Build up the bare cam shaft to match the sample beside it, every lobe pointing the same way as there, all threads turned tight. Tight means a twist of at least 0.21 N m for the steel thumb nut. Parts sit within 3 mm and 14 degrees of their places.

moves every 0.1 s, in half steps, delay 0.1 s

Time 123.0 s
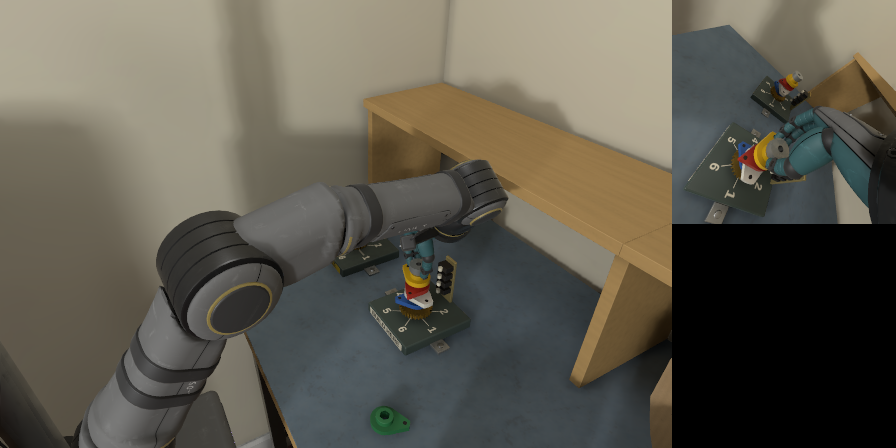C533 R529619390500600499508501600023t512521604i520556605m505556605e465560322

R501500498501628498500
R500500500501616498500
R500500500501608498500t503516496
R500500500500606500500
R500500500500606500500
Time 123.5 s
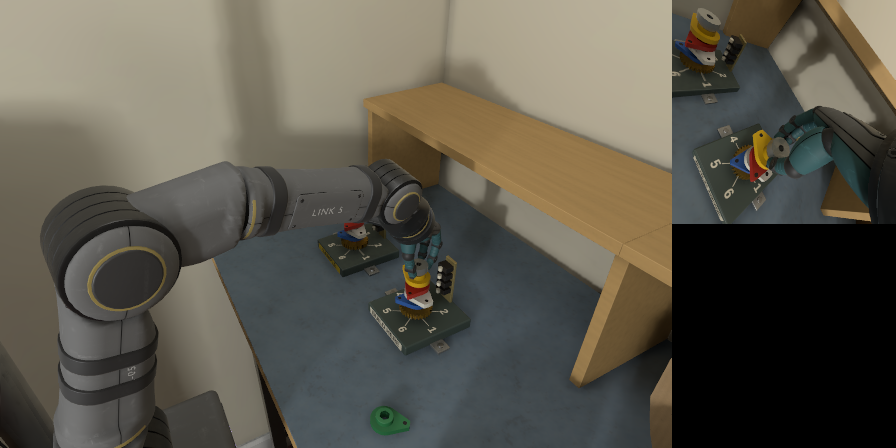C533 R529619390499600500578500563022t512522604i520557605m505556605e451556322

R500500500498616499500
R502500501496628498500
R502500501496638498500
R502500501497644497500
R502500501496644498500
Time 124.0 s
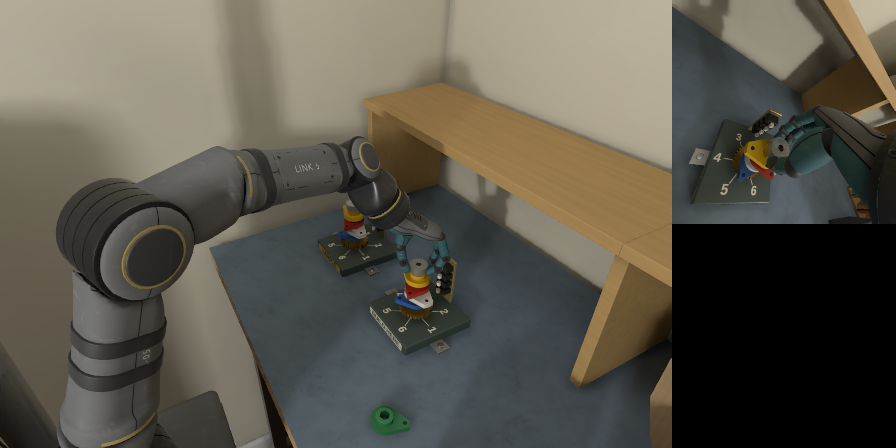C533 R528619390499600501597502477023t512522604i521557605m505557605e456560334

R502500501496644498500
R502500501496624500500
R500500500498600499500t503514496m500493497
R500500500497562501500t502506499i499497499m500497499
Rt501500500i500501500m500501500
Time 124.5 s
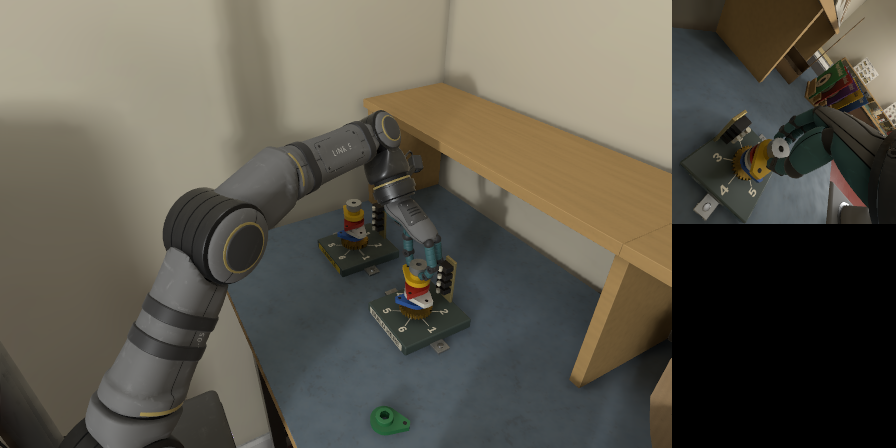C533 R529619390500600501540501409023t511521604i520556605m505557605e468576351

R500500500497492501500t501499500i500501500
R500500500498458499500t501498500i500502500m500501500
R501500498500420500500t501498500i500502500m500502500
R501498498500388500500t500496500i500504500m500504500
R501498498500368500500t500496500i500505500m500505500
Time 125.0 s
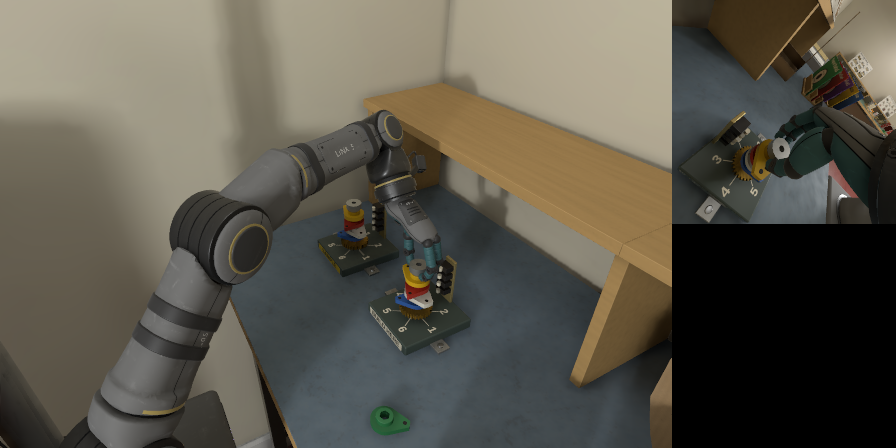C533 R529619390500600500559500419029t512518605i520559605m505560606e463568345

R499498497500358500500t501497500
R498500499500356500500
R498500499500356500500
R501500498502368501500
R503500499502380501500
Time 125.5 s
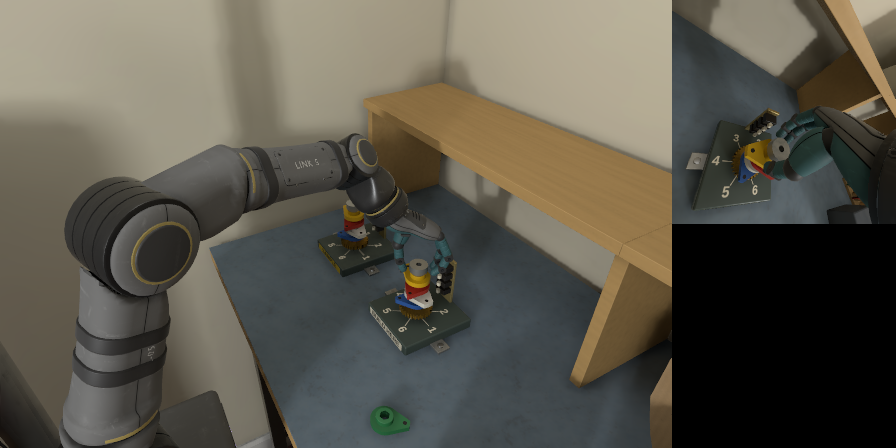C533 R528619390499600499599501512036t512515605i520564605m505564606e452557325

R504498500503390499500
R504498500503394499500
R504498500502394501500
R504500500502388501500
R504500502502376501500
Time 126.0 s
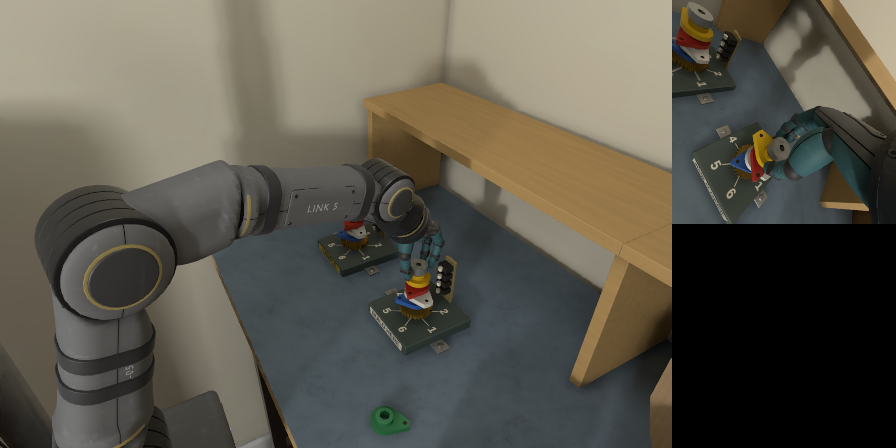C533 R528619390500600499559501581036t513515605i520564605m505564606e455557321

R502498501502364501500
R502498501502358501500
R502498501501356503500
R503500499501356503500
R502502496501366503500
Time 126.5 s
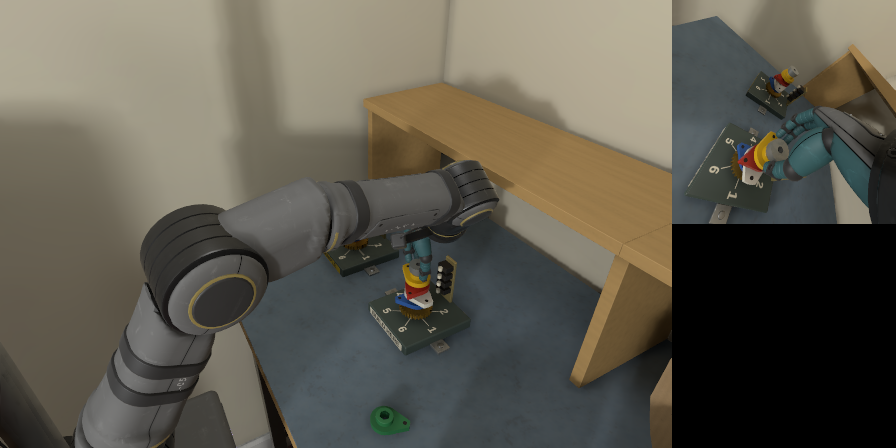C533 R528619391501600499463501593036t513515605i520564605m505564606e478569326

R502502496501390503500
R499502497499422502500t500506500i500495500m500494500
hold
R499500497500484500500t500506500i500495500m500494499
Rt500501500i499495500m500494499
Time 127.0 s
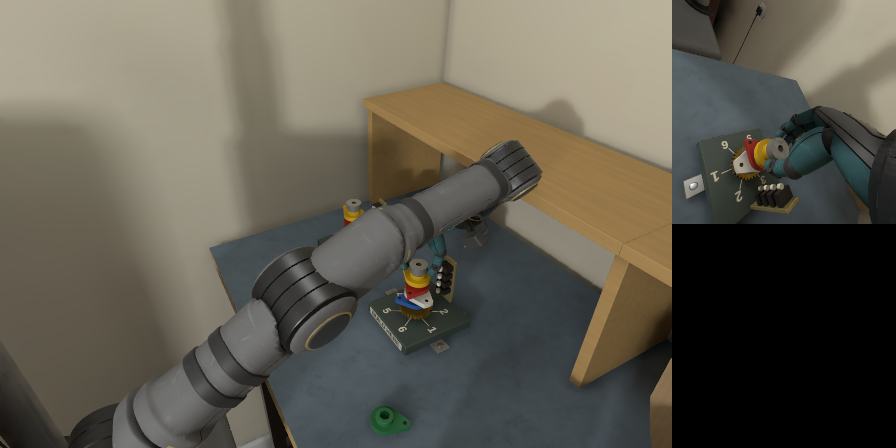C533 R529619390500600500414500551027t513519605i520559605m505559606e489585336

Ri500495500m500494500
Ri500497500m500499500
Rt501508498m500498498
R503500499t501515496i499496498m500495497
Rt502519495i498493498m500492497
Rt501517496
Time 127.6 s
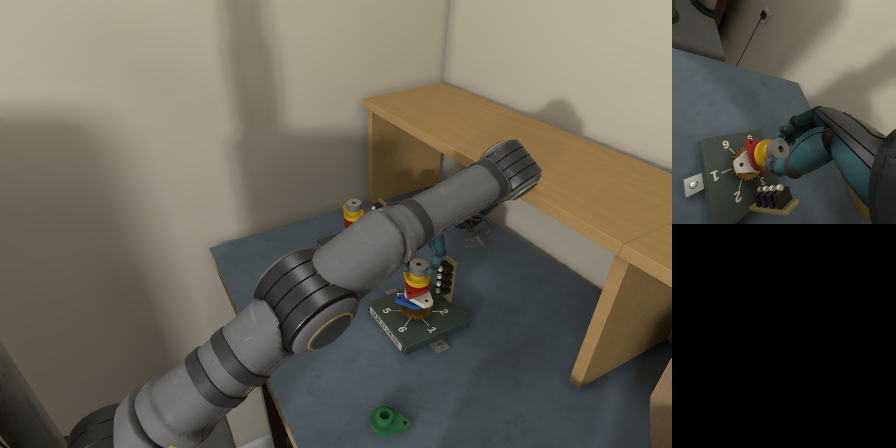C533 R529619390500600500414500551024t513521604i520557605m505557605e489585336

Rt501516496i499492498
R500498500500510500500t502522493i499488497m499489496
R500498500500534500500t502525491i498487496m499487495
R500498500500568500500t502527490i498486495m499486494
R500498500500604500500m500487495
R500498500500630500500
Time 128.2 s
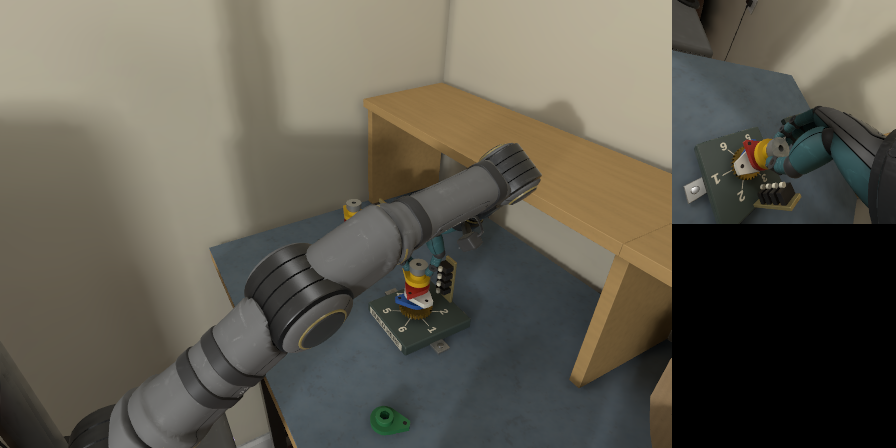C533 R529619390500600500429500570022t513521604i521556605m505556605e484575329

R500500500500642500500i497487496
R500500500500648500500
R501500498500648500500
R501500498500642500500
R501500498501628498500
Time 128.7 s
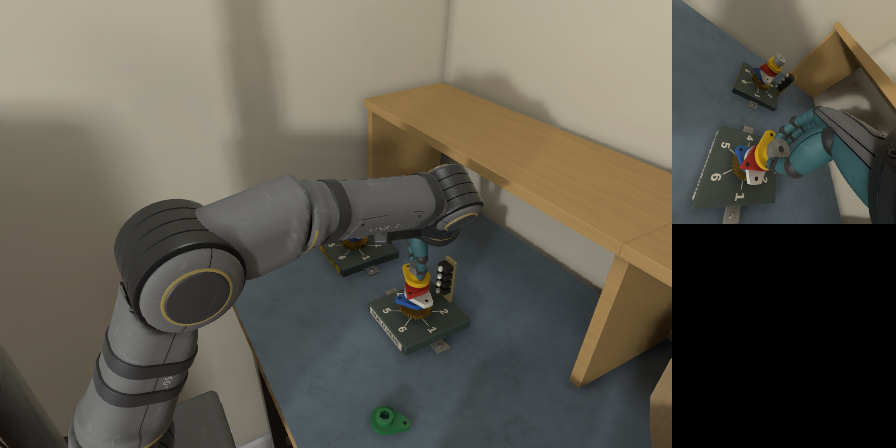C533 R528619390499600499527501596022t511521604i520555605m505556605e459558321

R501500498501614498500
R500500500501602498500
R500500500498594499500
R502500501498588499500
R503500499498584499500t506526490m499486494
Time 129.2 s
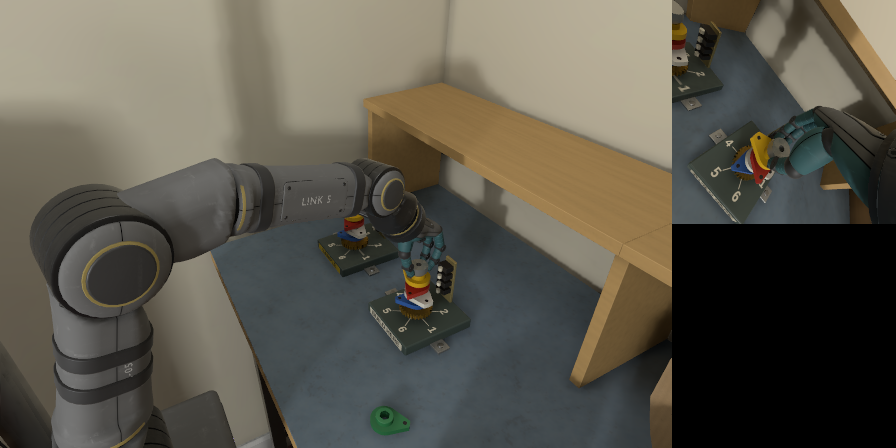C533 R528619390499600501588500547022t510522604i520556605m505557605e451556323

R503500499498584499500
R503500499498584499500
R503500499498584499500
R501500498498584499500
R501498498498584499500
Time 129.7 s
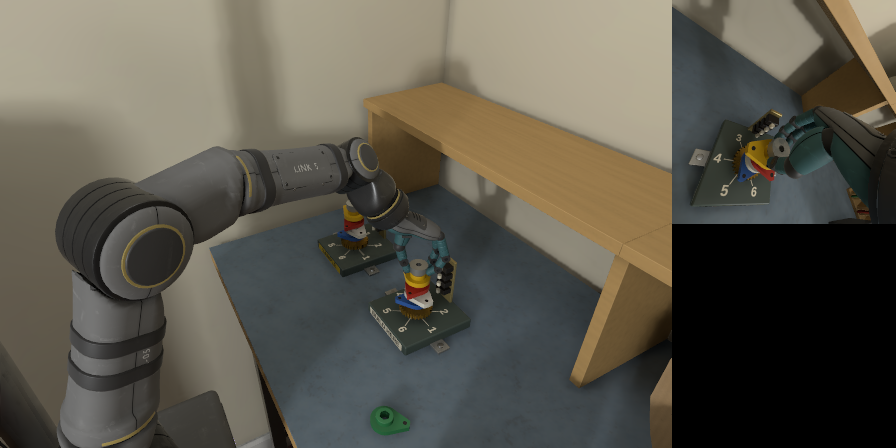C533 R528619390500600500599500486021t512522604i520556605m504556605e455559331

R501498498498584499500
R501498498500584500500
R501498498500584500500
R501500498500566500500
hold
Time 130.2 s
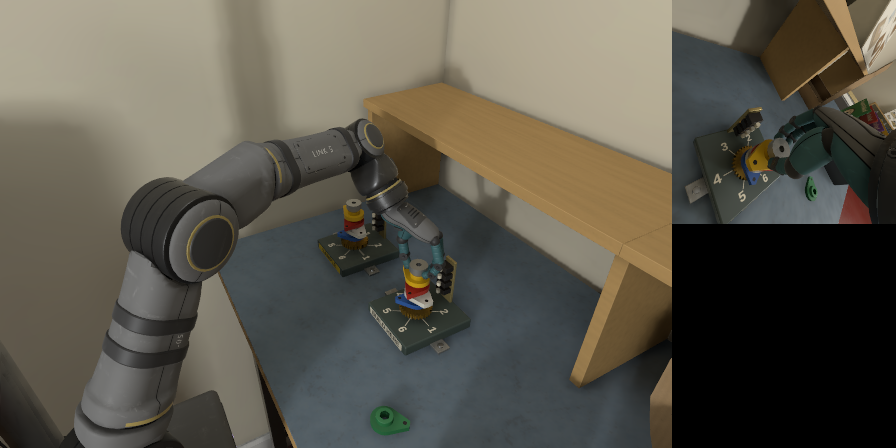C533 R529619390500600500572500431021t509522604i520555605m504556605e462567344

R499498497500514500500t509526490i498486495
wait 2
Rt510525491i497487496
Rt505512497i498494498m500493498
R501498498500498500500t499500500i499500500m500500501
R501498498500478500500t500499500i500501500m500501500
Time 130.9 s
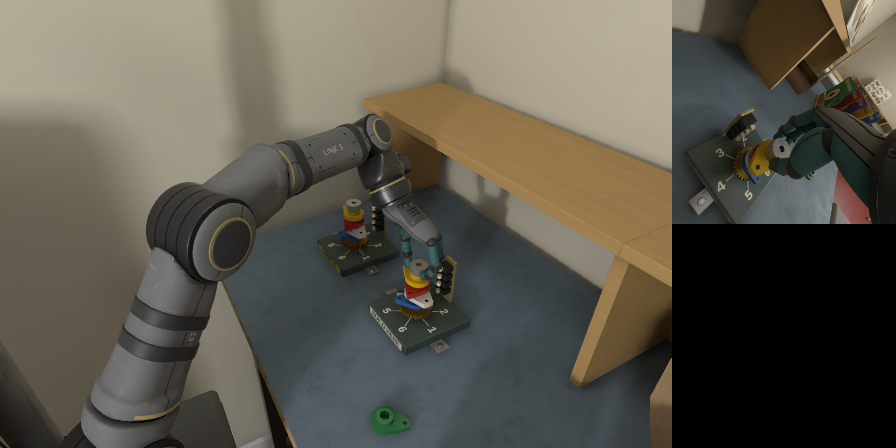C533 R529619390500600500565500424023t508521604i521556605m504557606e463568345

R501500498500452500500t500499500i500502500m500502500
R499500497502414501500t501499500i500502500m500502499
R501498498500390500500t501497500i500503500m500503500
R499498497500390500500t502494500i500506500m500507500
R499498497500410500500t505504500i499496500m501497500
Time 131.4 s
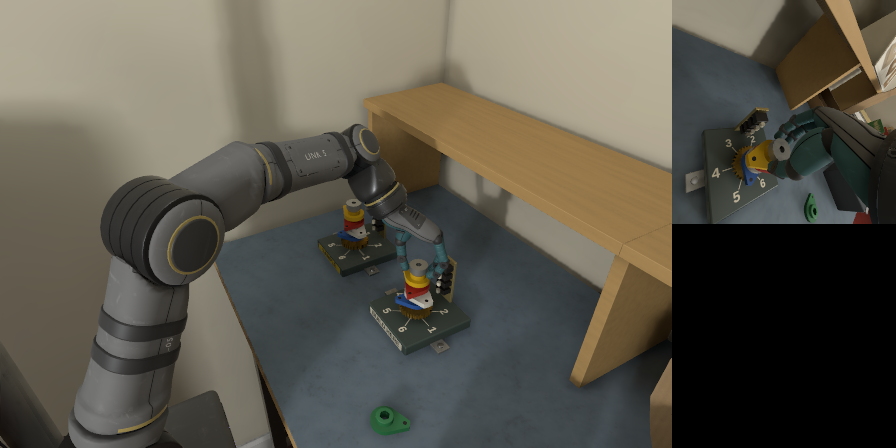C533 R529619390500600500596500473031t509517604i521560605m504562605e456560333

R500500500500446500500t504506500
hold
Rt501500500i499499500m501495500
Rt501513497i499493498m500494498
Rt503526491i498486495m500489495
Rt504535484i497481493m499484492
